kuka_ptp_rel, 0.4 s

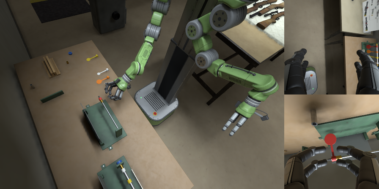R joints -32 -11 35 63 -27 -51 -14, 605 -6 112, 83 -2 -56, 13 98 15, 23, tips 18 -20 131, 18 20 130, -18 19 131, -18 -19 130. L joints 85 -38 78 76 65 -119 138, 217 589 260, 43 27 -86, 90 -13 41, 126, tips 18 74 147, 18 -74 147, -18 -74 147, -18 74 147. Torso joints 843. Base. Camera 806 427 948, -40 -33 -86, -77 62 12

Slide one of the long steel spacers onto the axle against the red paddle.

R: PTP_REL {A1 1.94, A2 -3.91, A3 2.96, A4 4.50, A5 10.65, A6 -1.50, A7 13.12}
R: GRIP(23.6)
R: SET_middle({middle_x 0.0, middle_y 1.1, middle_z -0.1})
L: PTP_REL {A1 0.06, A2 -0.02, A3 0.02, A4 0.01, A5 0.05, A6 -0.03, A7 -0.02}
